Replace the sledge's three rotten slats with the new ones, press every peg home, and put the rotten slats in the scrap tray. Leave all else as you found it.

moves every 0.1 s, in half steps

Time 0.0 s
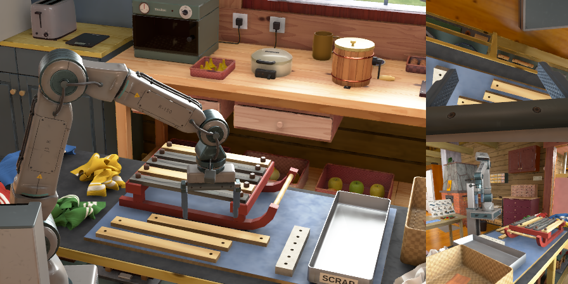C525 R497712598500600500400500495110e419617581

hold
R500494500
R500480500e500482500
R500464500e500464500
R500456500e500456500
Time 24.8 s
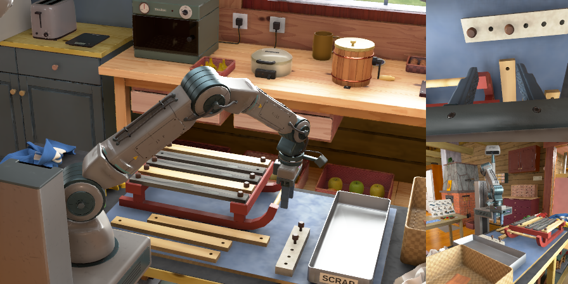C525 R551739667497600502465501406052e493639618

R442468584502500510500
R439484589504500509500
R439494589504500509500
R437498589504500509500
R439500589503500507500
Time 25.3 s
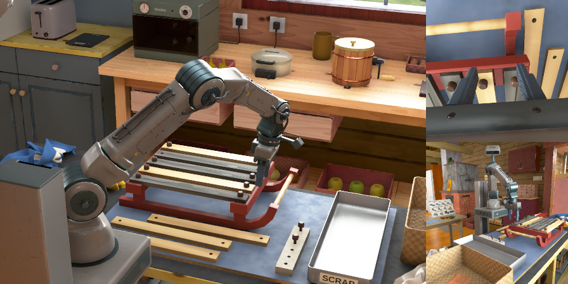C525 R534736691489599504465500406052e489638628

R439500587503500507500
R437500589504500509500
R437502589504500509500
R439500589504500509500
R437500589503500507500
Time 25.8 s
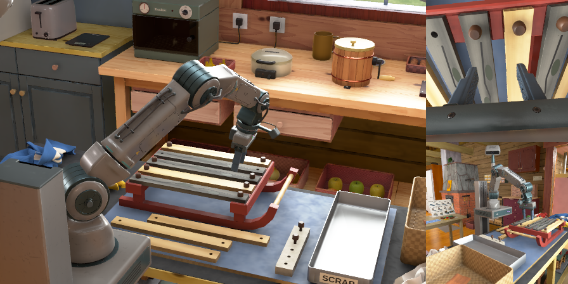C525 R517736716481598507465500406052e487643641

R439500589503500507500
R437500589504500509500
R437500589504500509500
R439504587503500507500
R442510582503500507500
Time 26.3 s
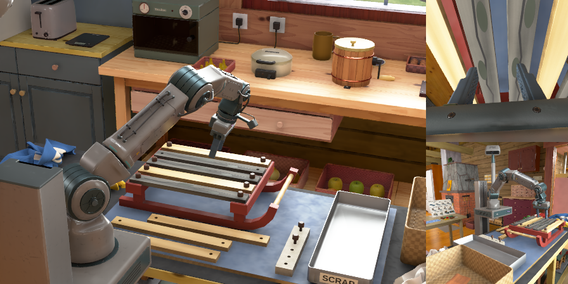C525 R500736740473596510465500406052e482651656

R462524556503500506500
R483536528
R497526507
hold
hold
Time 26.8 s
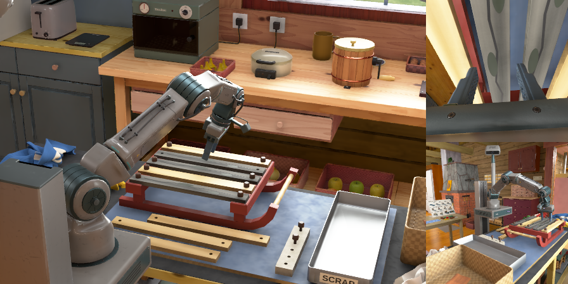C525 R496742745472595511465500406052e481658662

hold
R500516500
R500532500
R498534500
R498526500
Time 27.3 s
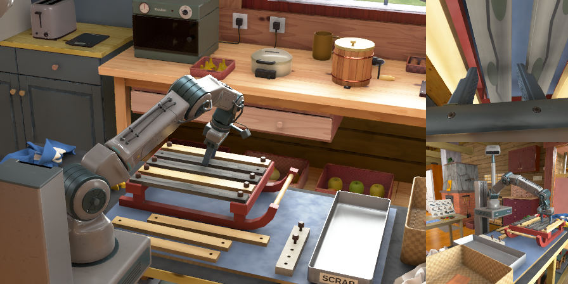C525 R496748745471595511465500406052e482660663

R498516500
R500506500
hold
R500500500500500500460
R500500500500500500460
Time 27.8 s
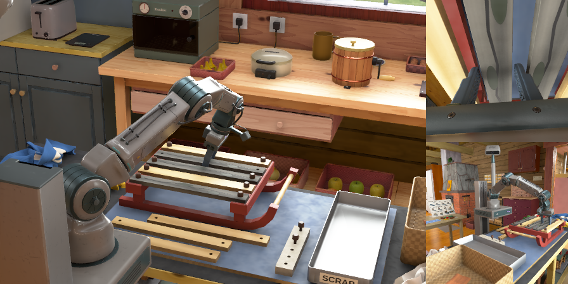C525 R496749745471595511465500406039e482661663

R500500500500500500460
R500500500500500500490
R500500500500500500490
R500500500500500500490
hold
R502500500
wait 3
R500490498
R502478498
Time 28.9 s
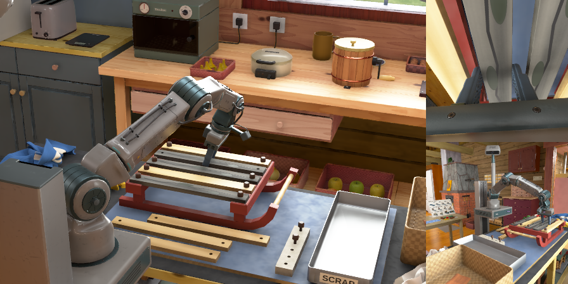C525 R496748745471595511465500406039e482661663

R509460492500504500500
R519452484500510498500
R542458464498520498500
R563472445495528497500
R574480437495532497500
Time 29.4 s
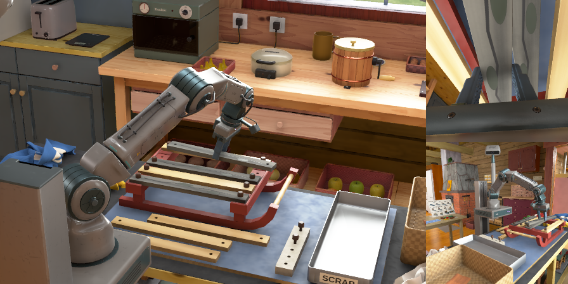C525 R507738736476596513450499413039e483653656

R572484438495534497500
R570484440495534497500
R572484440495532497500
R572484440497532496500
R572484438497534496500
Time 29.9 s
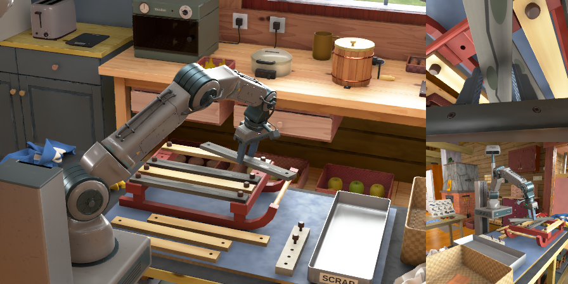C525 R527734720483597517425499434039e487646645

R572484438497534496500
R574482439499534496500
R574482439500534498500
R572484438500534498500
R572484438502534498500
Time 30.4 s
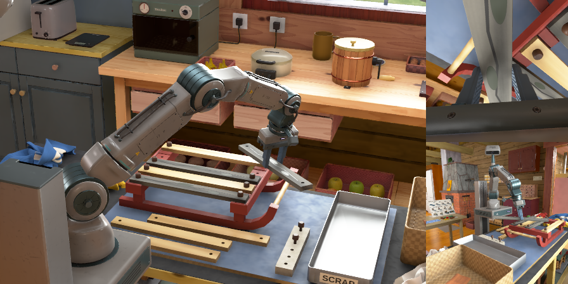C525 R547730703492598521408500461039e490643636

R574482437502534498500
R576482437502534498500
R574484437502534500500
R572486438504534499500
R572488438504534499500
